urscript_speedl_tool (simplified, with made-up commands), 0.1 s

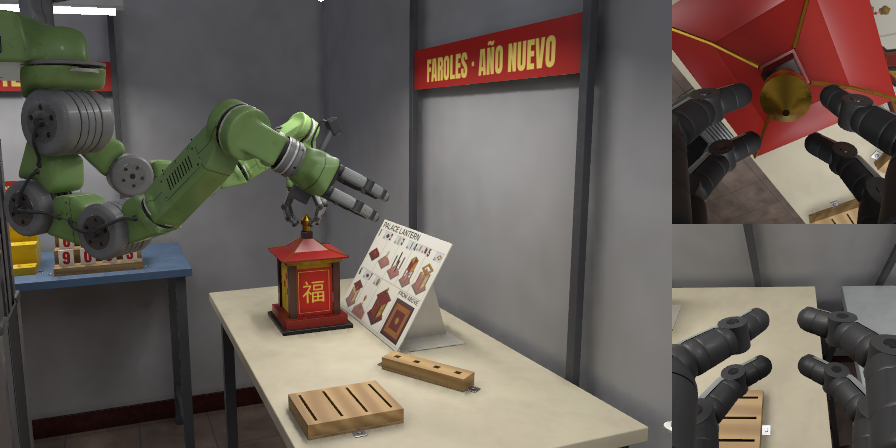R 58 141 1038, 81 50 30, 35 0 -94, 18, tips 18 -17 147, 18 17 146, -18 17 146, -18 -17 147. L -91 282 1733, 0 100 1, 98 0 -20, 43, tips 19 30 146, 18 -29 146, -18 -24 145, -18 23 145. Base. Camera 576, 0 17 99, 100 2 0

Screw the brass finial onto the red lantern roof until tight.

right: speedl(in_tool([0.000, 0.000, 0.000, 0.00, 0.00, 0.00]), a=5)
right: rq_move(219)
right: set_thumb([0.000, 0.000, 0.000])
right: set_index([0.000, 0.000, 0.000])
right: set_middle([0.000, 0.000, 0.000])
right: set_ring([0.000, 0.000, 0.000])
left: speedl(in_tool([0.001, 0.030, -0.001, 0.01, 0.00, -1.57]), a=5)
left: rq_move(171)
left: set_thumb([0.000, 0.000, 0.000])
left: set_index([0.000, 0.000, 0.000])
left: set_middle([0.000, 0.000, 0.000])
left: set_ring([0.000, 0.016, -0.003])
set_base([0.000, 0.000, 0.00])
